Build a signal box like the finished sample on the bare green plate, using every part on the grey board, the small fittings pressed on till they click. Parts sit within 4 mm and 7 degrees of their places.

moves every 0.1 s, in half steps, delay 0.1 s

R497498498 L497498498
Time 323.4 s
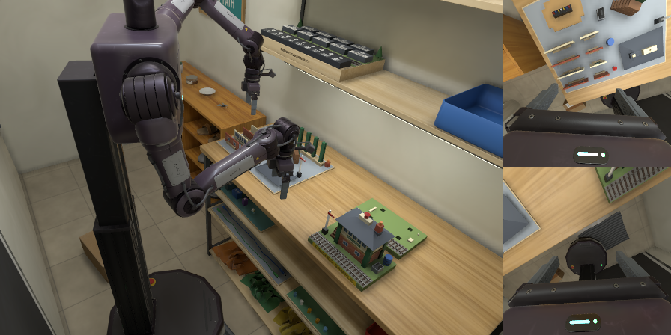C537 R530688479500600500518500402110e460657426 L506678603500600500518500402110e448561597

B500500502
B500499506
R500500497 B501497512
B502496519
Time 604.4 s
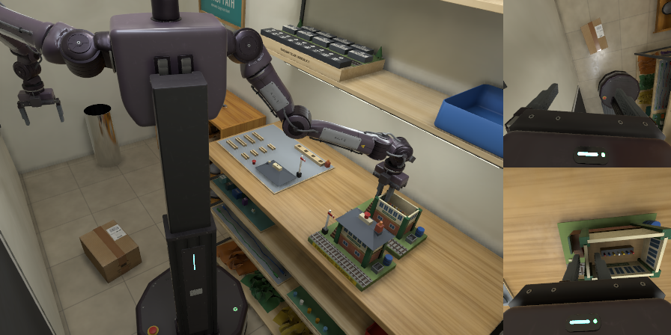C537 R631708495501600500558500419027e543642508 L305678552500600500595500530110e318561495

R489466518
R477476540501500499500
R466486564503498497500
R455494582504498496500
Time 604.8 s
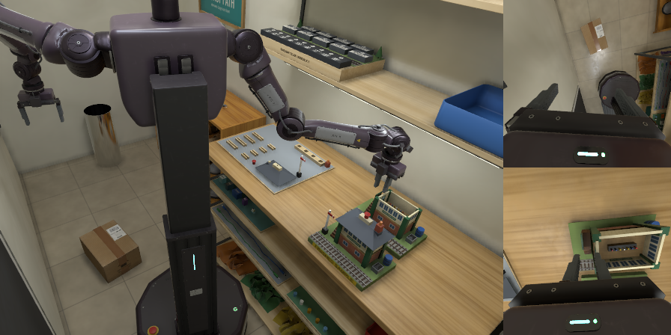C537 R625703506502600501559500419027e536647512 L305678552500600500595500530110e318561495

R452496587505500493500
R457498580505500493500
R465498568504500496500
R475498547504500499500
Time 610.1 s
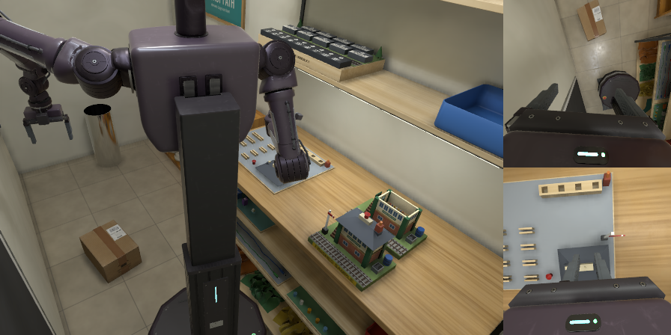C537 R543710557526594521560501420027e540649457 L326678521500600500595500530110e340561464

R475530488
R488520492499500499500
R496512496
hold
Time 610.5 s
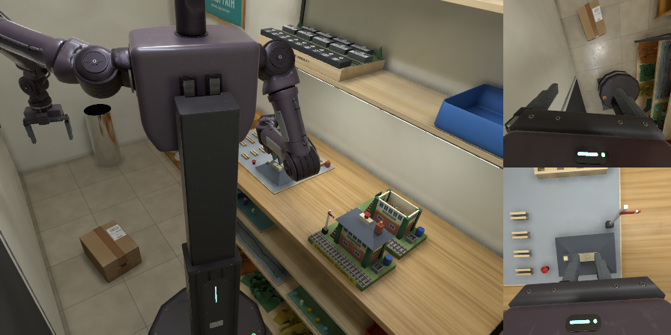C537 R538716555528594520560499420027e544649459 L326679521500600500595500530110e339561464

hold
hold
hold
hold
hold
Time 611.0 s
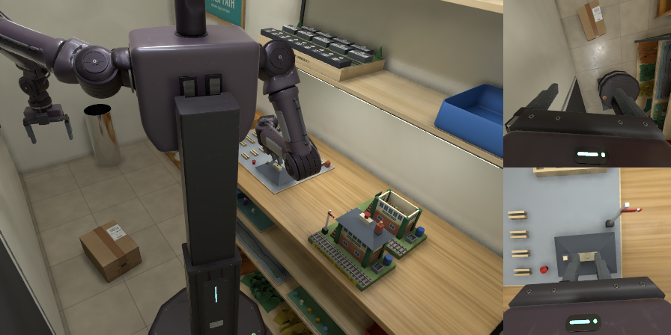C537 R537716555528594520560500420027e543649459 L326679521500600500595500530110e339561464

R504500499
hold
R504500499
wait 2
R501500499501500501532
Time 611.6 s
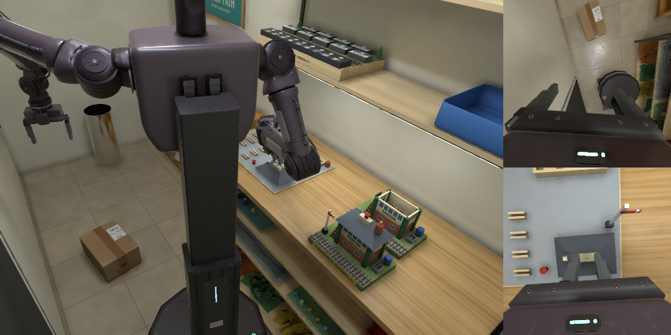C537 R538716555528594520560500420027e543649459 L326679521500600500595500530110e340561464

hold
R503498497500500500500
hold
R503500500
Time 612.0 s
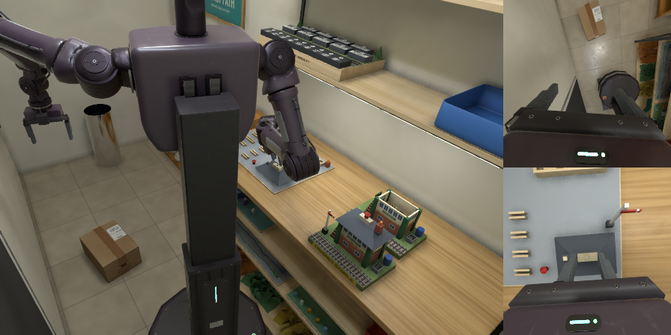C537 R538716555528594521560500420059e543649458 L326679521500600500595500530110e340561464

hold
R501502499
R503510497
R502522496501500501500
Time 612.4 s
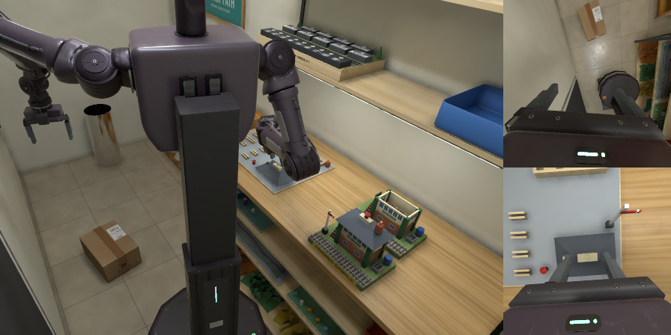C537 R538716555528594521560500420059e542649458 L326678521500600500595500530110e340561464

R501528499
R501528499
R503520500
R501512499
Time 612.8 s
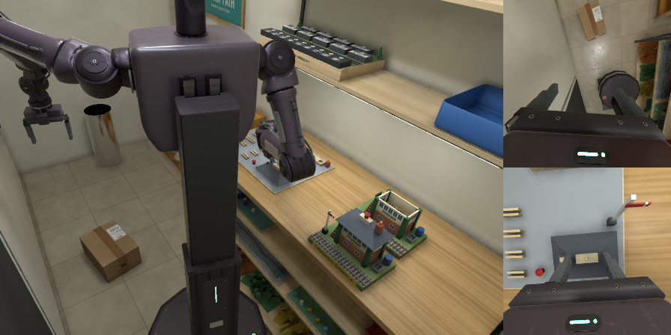C537 R538722555527594521560500420059e539650458 L326679521500600500595500530110e339561464

R503506497
hold
hold
hold
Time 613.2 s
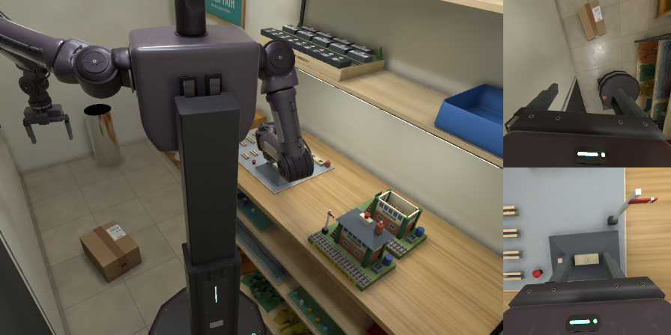C537 R538723555527594521560501420059e538650458 L326678521500600500595500530110e339561464

R501500499500500500460
R501500499500500500460
R503500500500500500460
hold
hold
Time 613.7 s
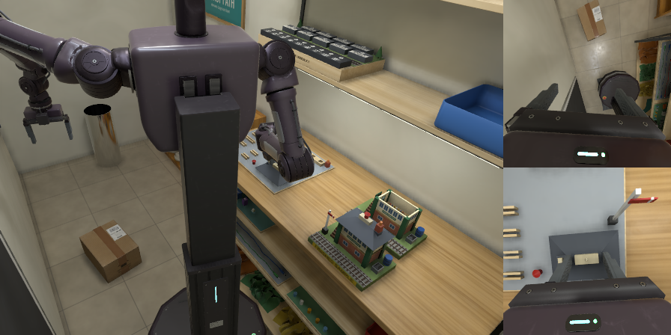C537 R538723555527594521560500420058e539650458 L326679521500600500595500530110e339561464

R501498499500500500460
R501498499500500500490
R501500499500500500490
R501498499500502500490
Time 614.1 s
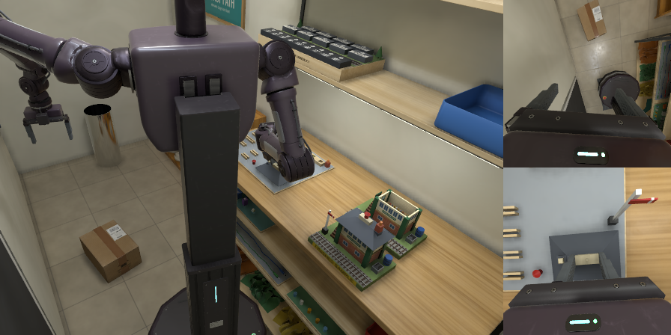C537 R538723555527594521560500420043e539650459 L326679521500600500595500530110e339561464

R501484501501508501500
R501468504501516501500
R503454506500526500500
R506446503500534500500
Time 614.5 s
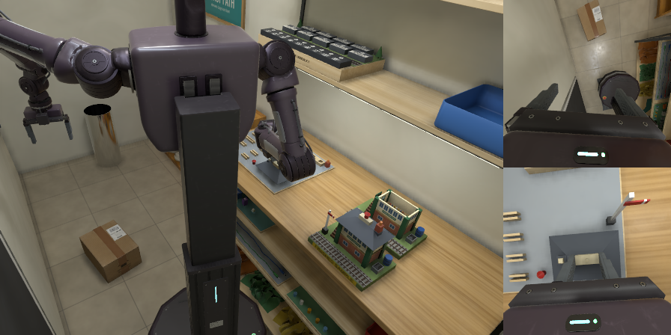C537 R538719555529594519553501415043e543650462 L326679521500600500595500530110e339561464

R511444500499538501500
R517444495499538501500
R522442491500538500500
R526442484500538500500e551476529
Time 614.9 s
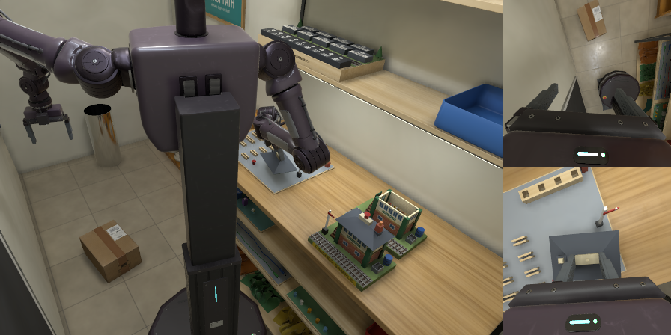C537 R540706555532594510527501404043e556646472 L326679521500600500595500530110e339561464

R532444479499538499500e542476519
R536448475499536499500e535476511
R539462472500536500500e524480502
R542480469500538500500
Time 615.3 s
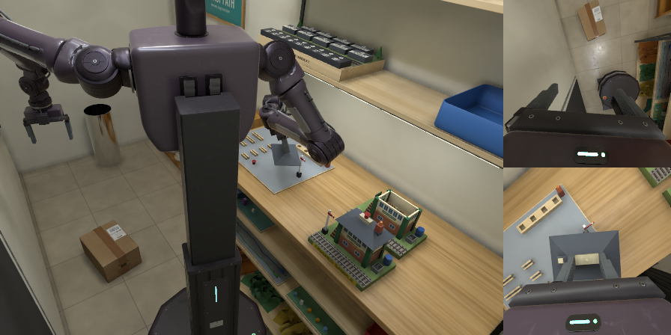C537 R547695551534594500499500400043e564641473 L326678521500600500595500530110e339561464

R547490465500538500500
R551496461500538500500
R551498458499538499500
R556500457499538499500
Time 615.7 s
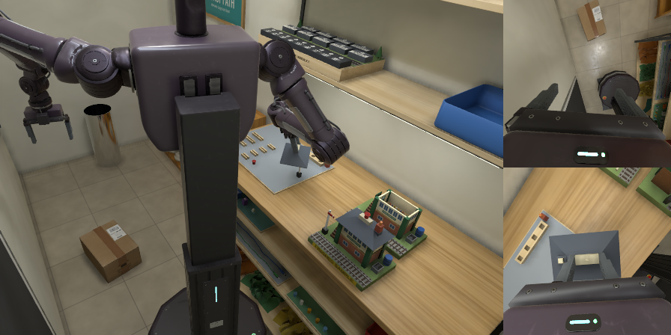C537 R557693543532594490469500405043e564639468 L326678521500600500595500530110e339561464

R559500454500538500500
R560498453500538500500
R560498450499536499500
R562498449499536499500e476506471
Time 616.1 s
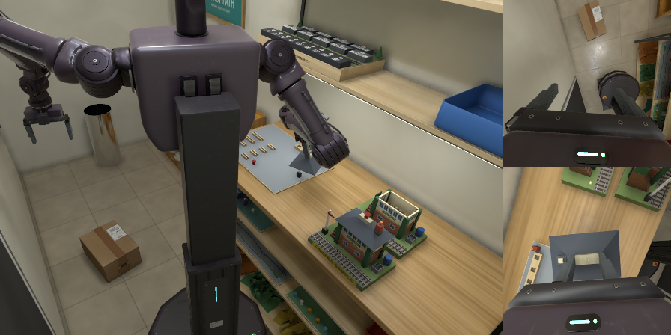C537 R572693532527594480440500420043e562639461 L326678521500600500595500530110e339561464

R565498449500538500500e464512470
R566500448500538500500e463514477
R566500448500538497500e472512485
R565498449500538497500e476512492
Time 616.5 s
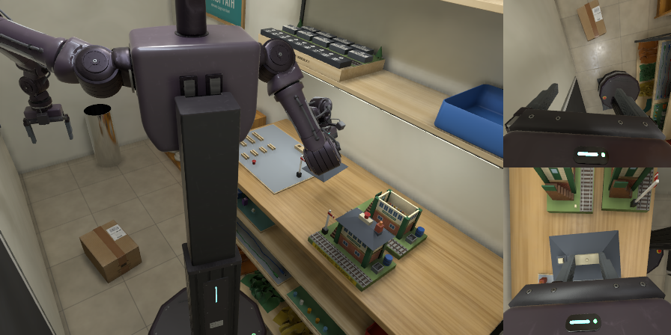C537 R586693521520594473419500441043e553642455 L326678521500600500595500530110e339561464

R565498449500536500500e477514499
R566500448500536500500e487510507
R566498448499538499500e494508511
R564498449499538499500e495510515
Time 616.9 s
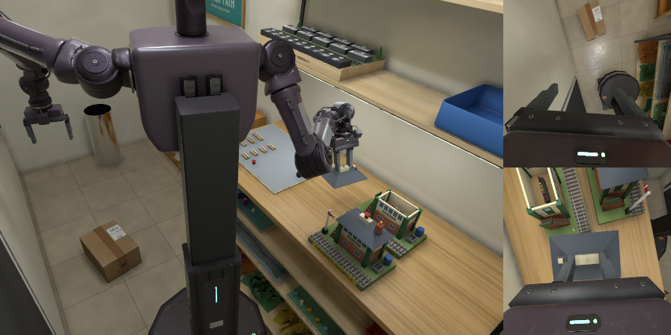C537 R600693510511594468406500467043e549644456 L326678521500600500595500530110e340561464

R563498450500538500500e495512521
R560498453500536500500e500510524
R559498454499536499500e507508526
R557498456499538499500e514504528
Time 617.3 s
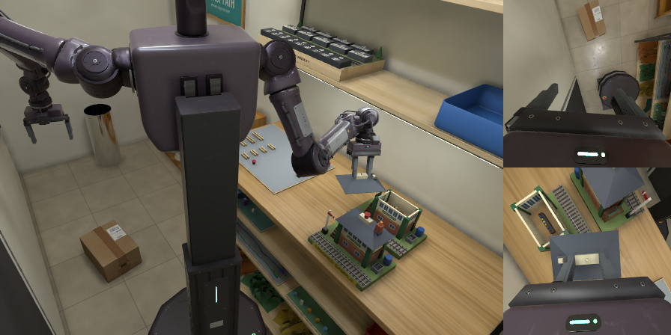C537 R612693500502594466400499491043e549647461 L326678521500600500595500530110e340561464

R556498457501538499500
R554498461501536499500
R550498465499536499500
R547498468499536499500
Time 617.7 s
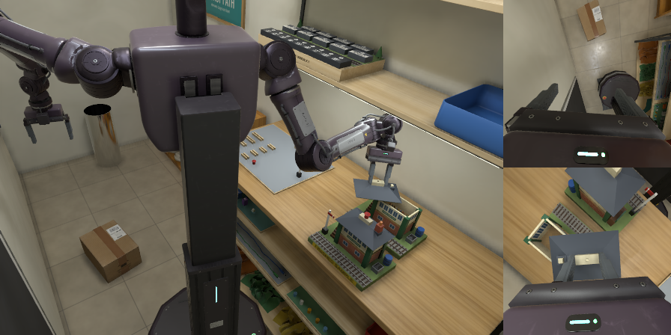C537 R624693492493594467402499521043e555646468 L326678521500600500595500530110e340561464

R542498469500538500500
R538498473500538500500
R535498479499536499500
R532496482499536499500
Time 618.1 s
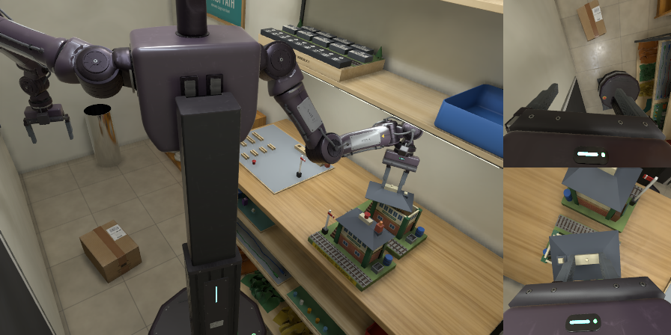C537 R633693486483594470412499548043e563642474 L326678521500600500595500530110e340561464

R526496484501538499500
R520498490501536499500
R514498495500534500500
R510496499499532499500
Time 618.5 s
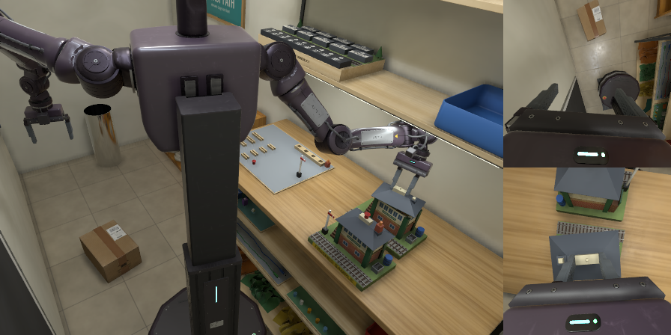C537 R639693483475594476429499571043e570637480 L326678521500600500595500530110e340561464

R506498500499522499500
R503498500500512500500
R500498500500506500500
hold
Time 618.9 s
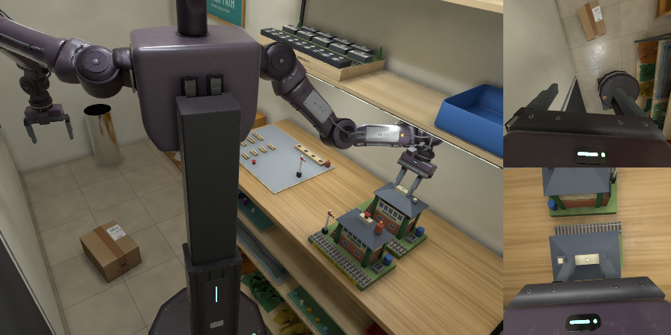C537 R640692484472594480441500581043e572635482 L326678521500600500595500530110e340561464

hold
hold
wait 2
R496498496
hold
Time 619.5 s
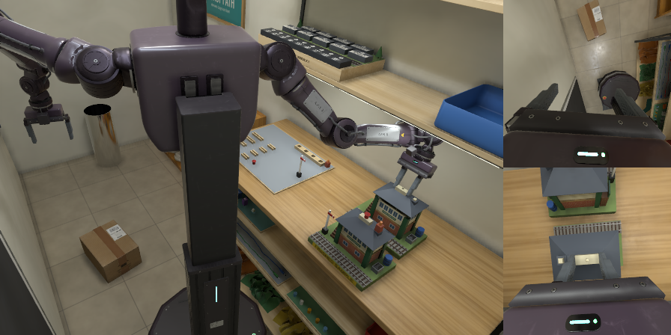C537 R640692484472594480441500581043e572635482 L326678521500600500595500530110e340561464

hold
hold
R499502496
R499504496
R499506496
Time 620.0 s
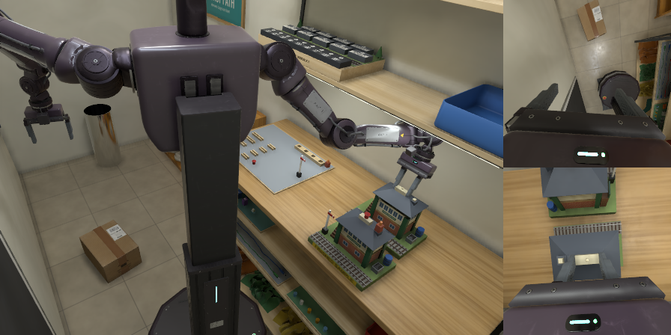C537 R639693483472594480441500581043e572635482 L326678521500600500595500530110e340561464

R497506497
hold
hold
hold
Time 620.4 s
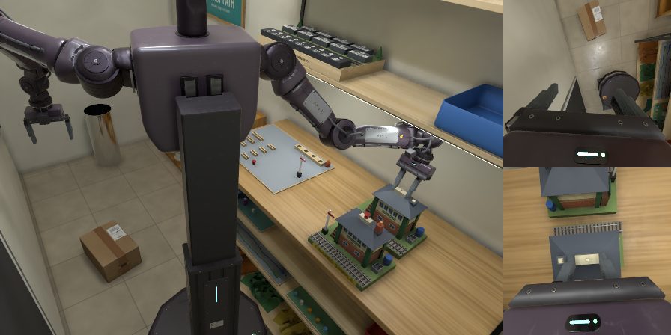C537 R639694483472594480441500581043e571636482 L326678521500600500595500530110e340561464

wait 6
R500502497
R500504497
R501504499
R501504499
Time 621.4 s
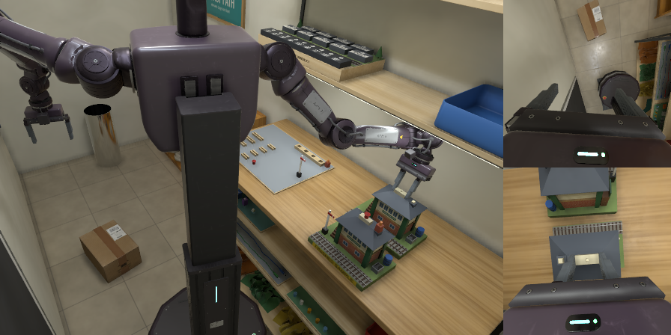C537 R639695483472594480441500581043e571636483 L326678521500600500595500530110e340561464

R499504499
R499504499
R500506497
R500506497
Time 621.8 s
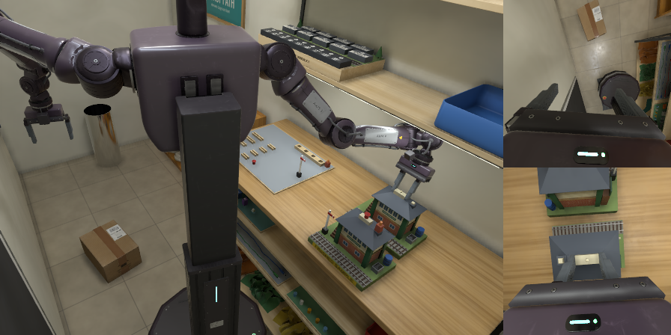C537 R639697483472594480441500581043e571636484 L326678521500600500595500530110e340561464

R499504499
hold
hold
R500502497500500500522
hold
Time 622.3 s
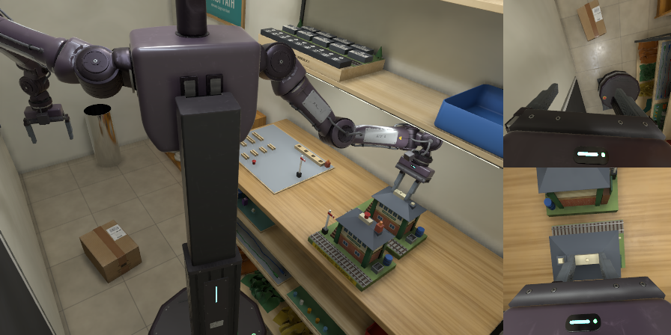C537 R639697483472594479441500581043e572636484 L326678521500600500595500530110e340561464

hold
hold
hold
hold
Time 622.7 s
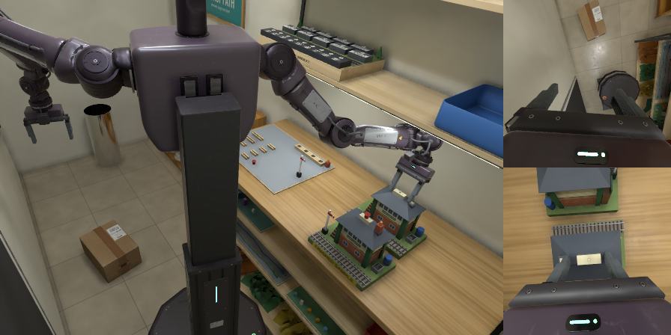C537 R639697483472594479441500581065e571636484 L326678521500600500595500530110e340561464

R497498497
R500486497500500497500
R500474500500498492500
R497474508500488489500
